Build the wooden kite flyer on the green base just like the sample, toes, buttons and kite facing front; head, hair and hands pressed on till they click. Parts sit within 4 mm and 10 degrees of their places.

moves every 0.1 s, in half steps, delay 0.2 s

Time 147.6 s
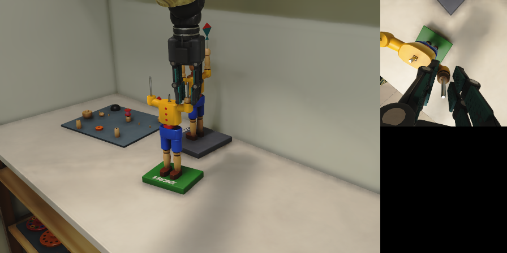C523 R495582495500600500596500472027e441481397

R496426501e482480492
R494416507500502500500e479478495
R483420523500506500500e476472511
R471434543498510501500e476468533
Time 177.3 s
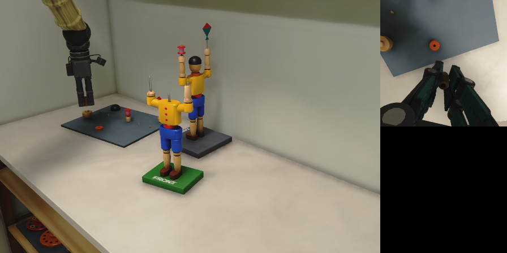C523 R408612580500600501529501404014e392471494

R574438419e533462411
R574440419e530466410
R572440419e526470411
R572440419e524474410
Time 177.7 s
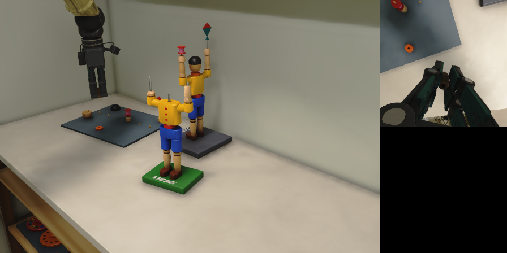C523 R424599562500600501529501404014e400462474

R574440419e522478411
R575440421e520480411
R573438421e516484413
R572438419e514488413
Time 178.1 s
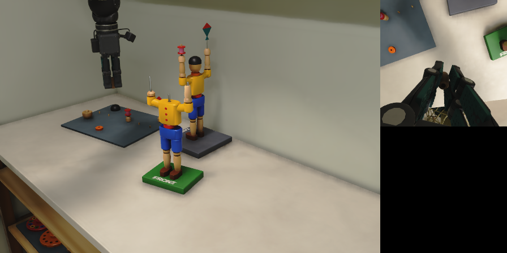C523 R440585544500600501529501404014e406456453

R574440419
R575440421
R569446427
R558452438e509502439
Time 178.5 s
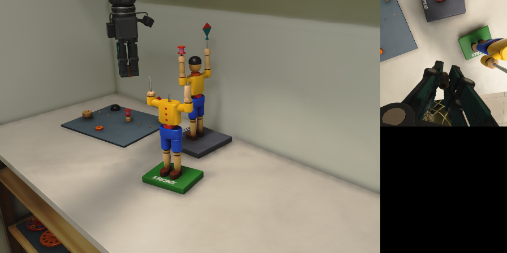C523 R456572526500600501529501404014e410453433

R544466453
R529488470
R516504485
R505514496
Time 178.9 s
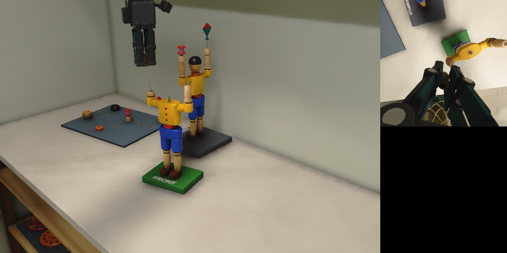C523 R468562512500600501529501404014e411453419

R499516498
R499510498
R500504500
hold
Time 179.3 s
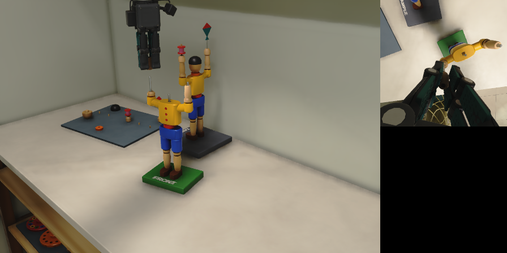C523 R470564509500600500529500404014e412454418

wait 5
R498498501
hold
hold
R498500501
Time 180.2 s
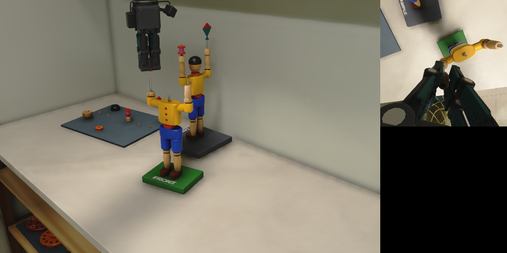C523 R470564510500600500529500404014e412454419

R498502501
R498506501
R498512501
R497516499
R497516499
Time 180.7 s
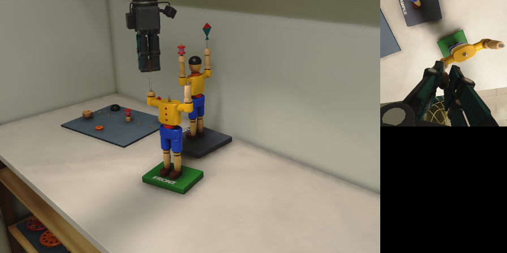C523 R470565510500600500529500404014e413454419

R500512500
R500512500
R498514501
R498516501
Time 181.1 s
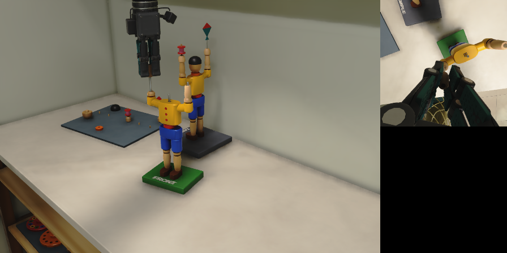C523 R470569509500600500529500404014e413454420

R498510501
hold
hold
R500518500
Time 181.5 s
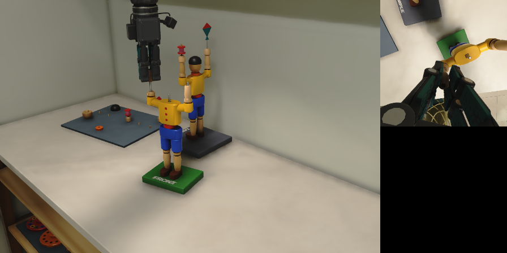C523 R470572510500600500529500404014e414455421

R500536500e518512504
R500536500e518512502
R497524499e508506505
Re503502503
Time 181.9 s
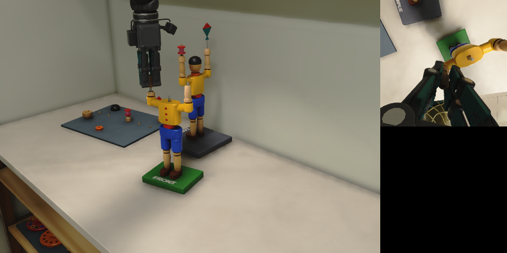C523 R470577510500600500529500404014e416456422

R498500501500500500510
hold
hold
hold
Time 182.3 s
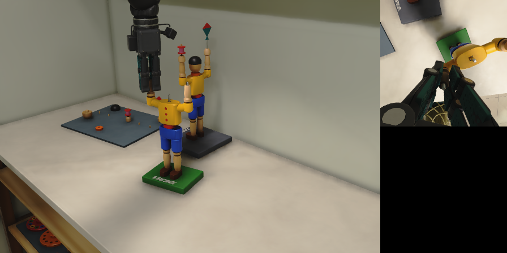C523 R470579509500600500529500404019e417457423

hold
hold
hold
R500478500
R498456501
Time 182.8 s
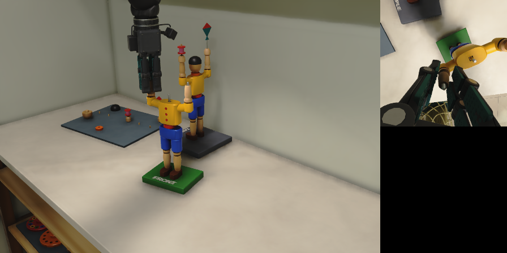C523 R470579509500600500529500404024e418457422

R496440501
R497440503
R492454514
R482476526
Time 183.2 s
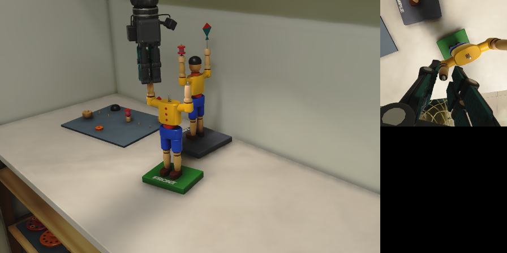C523 R470571509500600500529500404024e415455420

R471504541
R459530556500498500503e502506546
R451554568
R446566574
